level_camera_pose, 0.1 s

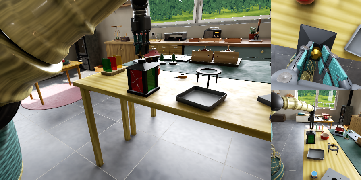R 24 121 784, 0 100 0, 75 0 -66, 25. Camera 334, -3 38 92, 100 7 0
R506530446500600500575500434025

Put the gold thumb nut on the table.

R514526446500600500571500430000
